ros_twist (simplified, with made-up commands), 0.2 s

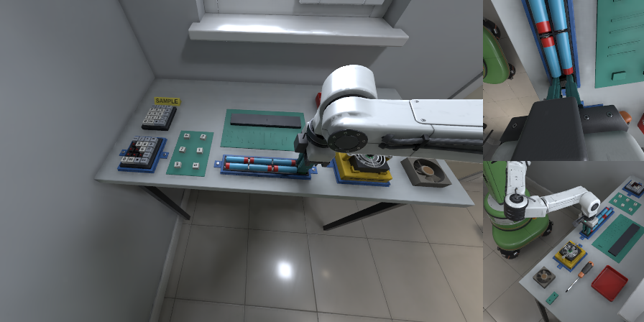R 769 87 25, 0 0 -100, 99 14 0, 13. Base. Camera 509 209 421, 51 11 -85, 21 -98 0

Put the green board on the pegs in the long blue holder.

twist: {linear: {x: 0.000, y: 0.000, z: 0.000}, angular: {x: 0.00, y: 0.00, z: -0.02}}
gripper: {position: 0.053}
cmd_vel: {linear: {x: 0.000, y: 0.000}, angular: {z: 0.00}}
